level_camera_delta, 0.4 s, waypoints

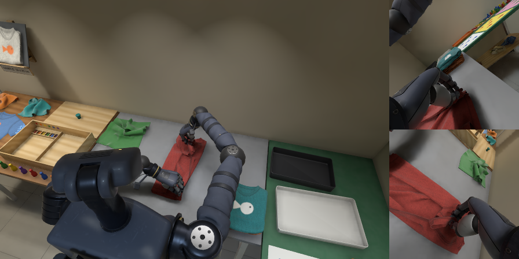R -41 931 792, 23 97 -8, -92 24 30, 0, tips 16 44 122, 21 57 125, 5 56 125, -13 52 122, -28 54 109. L -98 975 522, 35 93 -12, -87 37 31, 0, tips 16 -42 123, 21 -57 126, 4 -54 125, -13 -49 122, -28 -51 109. Base. Camera 1020, -1 72 69, 100 2 0

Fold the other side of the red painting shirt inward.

R475521508498488493501t501512495i499490496m499497499r500501500l500500500 L493508502497498492500t501486494i499512495m500505498r500500500l500500500 B500500500
